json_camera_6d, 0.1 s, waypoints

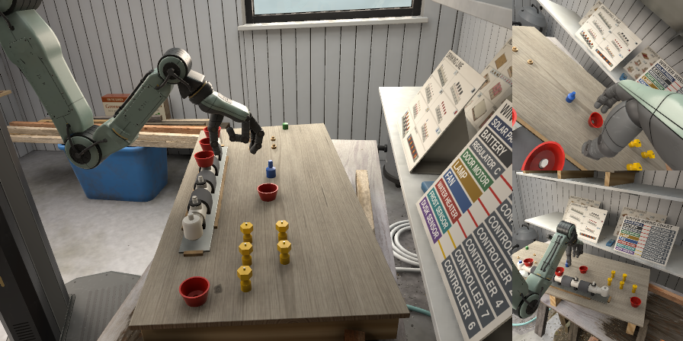R -56 -62 1048, 6 89 45, 99 -9 5, 77, tips 19 8 149, 31 104 150, 8 104 150, -13 48 80. Base. Camera 1264, -7 -90 -44
{"arm": {"position": [-0.056, -0.062, 1.048], "rotation": [-0.090, -0.442, 0.893, 0.994, -0.094, 0.054], "gripper": 0.077, "thumb": [0.019, 0.008, 0.149], "index": [0.031, 0.104, 0.150], "middle": [0.008, 0.104, 0.150], "ring": [-0.013, 0.048, 0.080]}, "base": [0.000, 0.000, 0.000]}

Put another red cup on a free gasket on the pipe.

{"arm": {"position": [-0.012, -0.042, 1.036], "rotation": [-0.047, -0.443, 0.895, 0.997, -0.083, 0.011], "gripper": 0.076, "thumb": [0.019, 0.008, 0.149], "index": [0.031, 0.104, 0.150], "middle": [0.008, 0.104, 0.150], "ring": [-0.013, 0.049, 0.079]}, "base": [0.000, 0.000, 0.000]}
